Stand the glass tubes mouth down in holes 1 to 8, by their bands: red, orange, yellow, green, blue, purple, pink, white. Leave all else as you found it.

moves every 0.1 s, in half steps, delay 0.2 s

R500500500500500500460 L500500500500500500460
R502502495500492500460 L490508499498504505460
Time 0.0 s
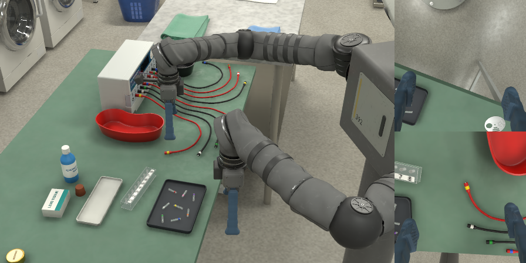C536 R474750594500600500501500600124e535706648 L516742488500600500498500400124e569684424

R501502486500478500460 L475520496498508513460
R503506469500452500500 L447540491494518526500
R505508451500424500460 L414560486489532543460
R506510437500402500460e482534455 L389568486483544555460
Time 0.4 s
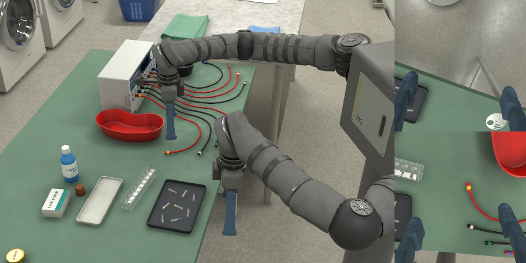C536 R475751592500600500491500600084e535706647 L513744488494600499494498400095e569687424

R508512429500390500460e480540447 L375566489477554565460
R509514426500384500460 L375552497473560570460
R508516424500382500460e481528444 L380538507467566573460
R508516424500382500468 L393520518463570573460
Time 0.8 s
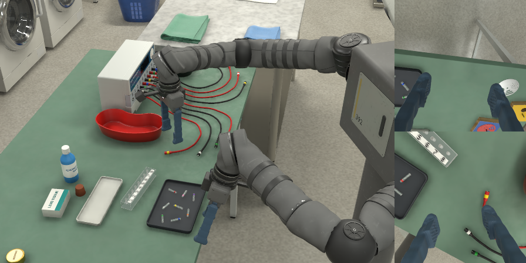C536 R476753580500600500431500573037e532712639 L492756486458591494467479408055e570704425

R507516425500382500500e482516448 L407506531456572573469
R507516427500382500500e483514450 L424490545453574572500
R507518427500382500500e485512449 L444480559449574572500
R509518426500382500500e486516446 L464474571446574571500
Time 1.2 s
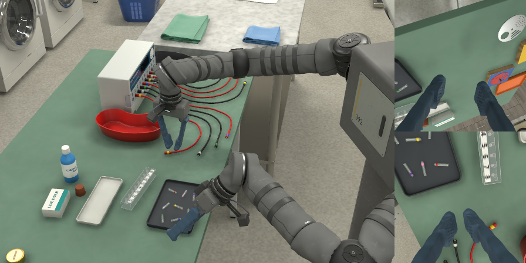C536 R477755570500600500403500523011e529715630 L478758490429570497451448430035e574716424

R509520426500382500500e488518445 L484470582442572569500
R508522429498384501500e490520446 L505468591441570567500
R508524429498384501500e493520447 L524468597439568568500
R505524440498398501500 L544470604438566569500
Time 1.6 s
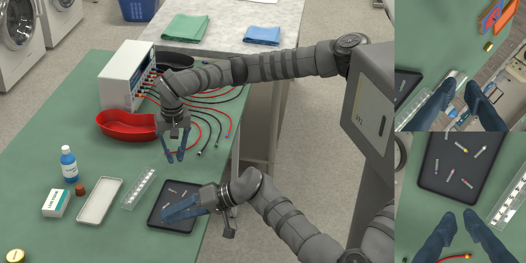C536 R478758558501600500409501458011e527718621 L473753501410541512457414471013e577721423

R505524456500420500500 L559474607435564568500
R503518473501448502500 L576480611435560568500e507506496
L588486609437558567500e503502498
R500504496498488501500 L586492596445550561500
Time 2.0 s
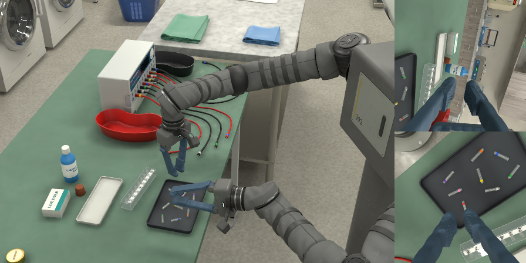C536 R479762550501600500439501420011e526721614 L481749518408515535490402515013e578723422

L574496575457538549500
L551500550473526533500
L528500526485514518500
hold
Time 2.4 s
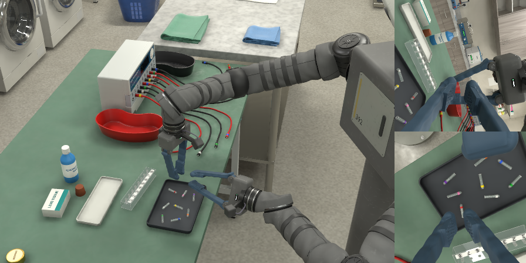C536 R479762549500600500444500417011e527722613 L493748531416501554524411540013e579723422

hold
hold
R500502500 L500500500
R500510500
R500522500
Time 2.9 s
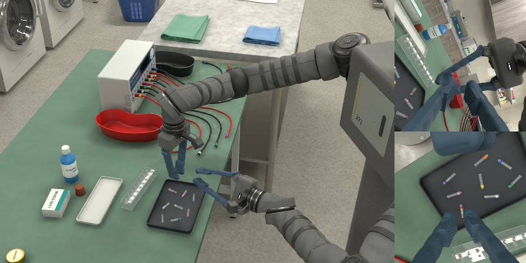C536 R479762549500600500444500417011e527722613 L495748533417500556528413542013e579723422

R498542501
R497560502
R496572500
R496574500e522554486
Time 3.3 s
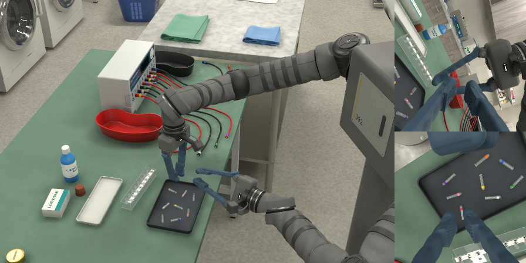C536 R479768549500600500444500417011e528726613 L495748533417500556528413541013e579723422

R496562500501500502500e520546487
R497546504
R499528503
hold
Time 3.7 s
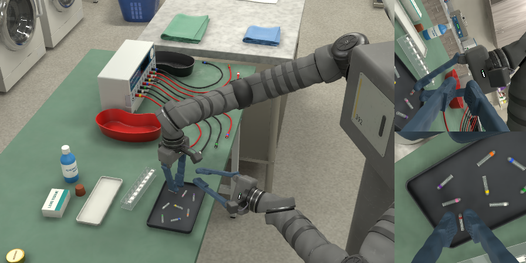C536 R478778549501600500444500417011e531733611 L495748533417500556528413541013e579723422

hold
hold
hold
R500502500
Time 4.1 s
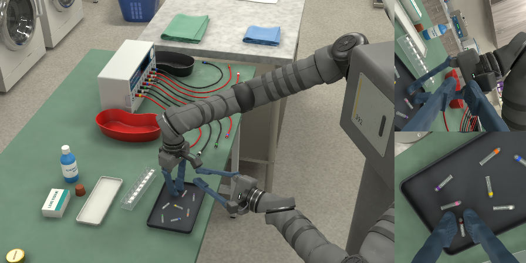C536 R478780550500600500444500417011e532735611 L495748533417500556528413541013e579723422

R500504500
R500506500
R499508498
hold
R500506500
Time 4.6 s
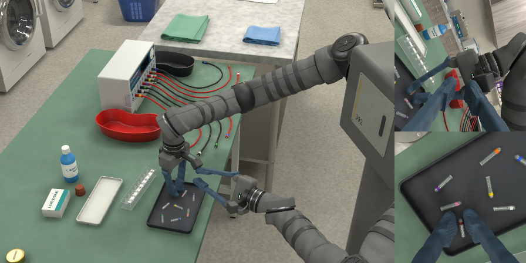C536 R478781550500600500444500417011e532735611 L495748533417500556528413541013e579723422

R500506500
R500508500
R500500500
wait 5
R500502500500500500495
R500504500
hold
